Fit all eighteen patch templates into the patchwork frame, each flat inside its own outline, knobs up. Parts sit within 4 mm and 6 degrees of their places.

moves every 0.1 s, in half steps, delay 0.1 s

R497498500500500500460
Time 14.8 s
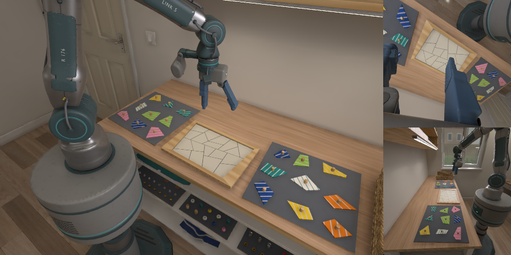C537 R512609421499600500407500537090e429501402

R492500503500498500460
R489502509500494500460
R479506521498488501460
R467512536498480504472
R452520552498474504500
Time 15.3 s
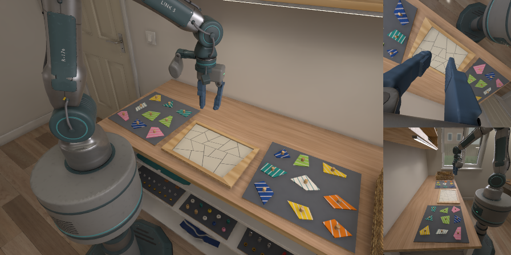C537 R508611425498600498405499530022e429501403

R440526566498472504500
R428532581498472504500
R423536590499472506500
R418538593501472504500
R418538593501472504500
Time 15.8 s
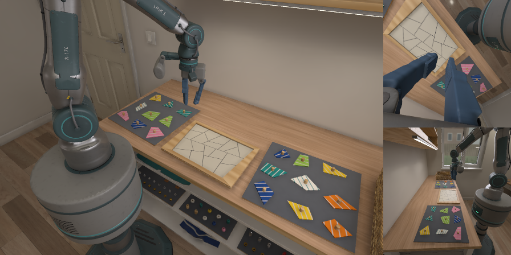C537 R493619444495600495400496508022e427501407

R416538595501472504500
R418540596500472507500
R419542595500472507500
R419542595502472506500
R419540595501472504500
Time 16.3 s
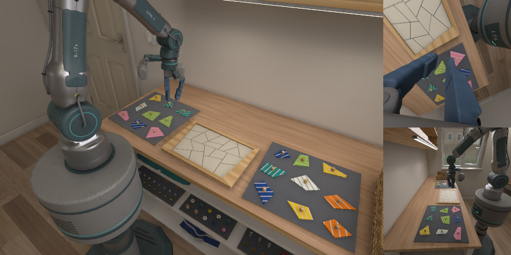C537 R472629468493599492402492483022e427503418

R419540595501472504500
R419542595502472506500
R419544595502472506500
R419544595504472505500
R419546595504472505500
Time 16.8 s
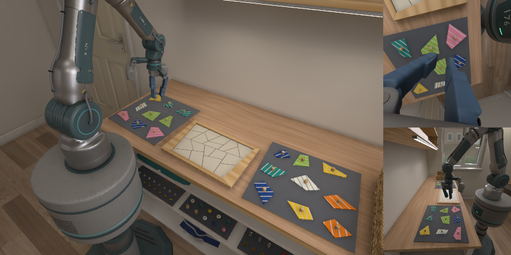C537 R452641492492599489410489459022e427508436

R421546594502472506500
R422548593502472506500
R422550593502472506500
R424552591504472505500
R428554586504472505500
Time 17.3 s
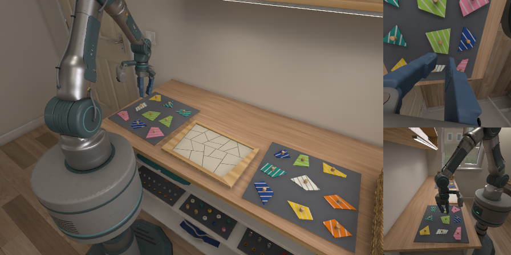C537 R432653516491599487423485437022e422519457

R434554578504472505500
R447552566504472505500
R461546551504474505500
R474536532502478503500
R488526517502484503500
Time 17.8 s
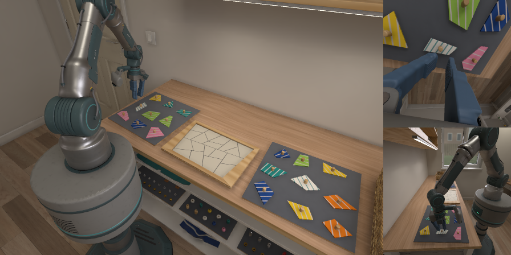C537 R417668533492599486443484420022e415536475

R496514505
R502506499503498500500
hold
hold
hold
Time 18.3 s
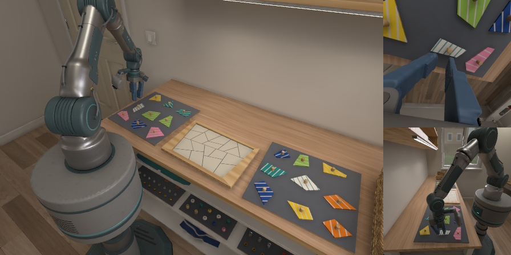C537 R417670534492599487446484417022e415537476

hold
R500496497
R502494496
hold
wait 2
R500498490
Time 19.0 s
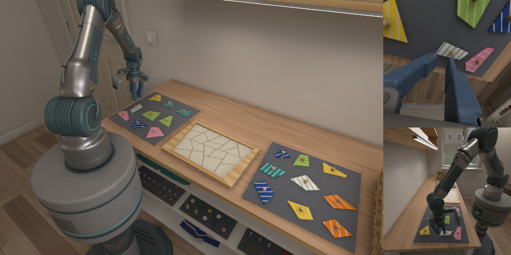C537 R417670534492599487446484417022e415537476

R499498483500498500500
R498500468500496500500
R498506461500496500500
R498520464501496502500
R499532476
